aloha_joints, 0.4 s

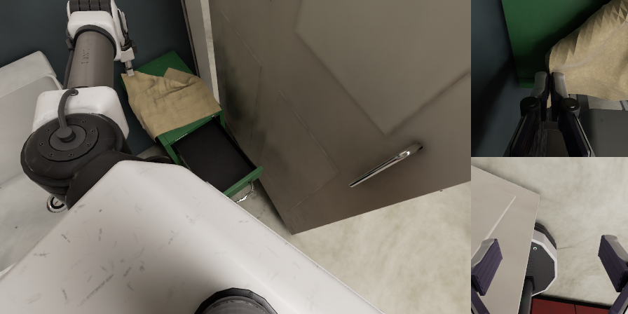R joints 114 0 94 0 -19 0, 563 -247 763, 0 0 -100, 0 -100 0, 96. L joints 78 53 33 -2 -48 -70, 394 796 672, -14 13 -98, -34 -94 -7, 3. Torso joints 634. Camera 102 37 1421, 30 23 -93, 60 -80 0
[1.358, 0.917, 0.578, -0.028, -0.845, -1.223, 0.03, 1.981, 0.002, 1.641, -0.002, -0.338, 0.000, 1.00, 0.634]

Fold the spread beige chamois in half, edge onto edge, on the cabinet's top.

[1.360, 0.927, 0.634, 0.018, -0.737, -1.273, 0.08, 1.982, 0.002, 1.641, -0.002, -0.338, 0.001, 1.00, 0.634]
